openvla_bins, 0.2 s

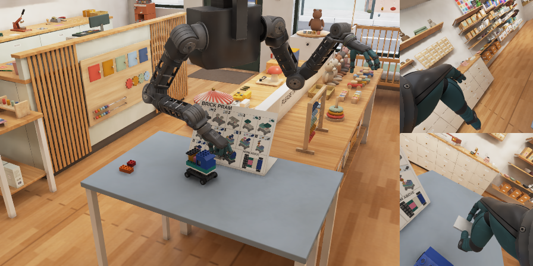R 90 104 1666, 10 84 53, 84 22 -49, 16, tips 18 25 107, 18 67 108, 6 45 62, -10 43 56. L 733 -288 1747, 18 97 12, -47 -2 88, 96, tips 15 12 123, 21 -106 124, 4 -106 125, -13 -107 122. Base. Camera 959, -2 -91 -42

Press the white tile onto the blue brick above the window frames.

104 114 152 132 141 131 3 128 128 128 128 128 128 128 128 128 128 128 128 128 128 128 128 128 128 255 128 128 128 128 128 128 128 128 128 128 128 128 128 128 128
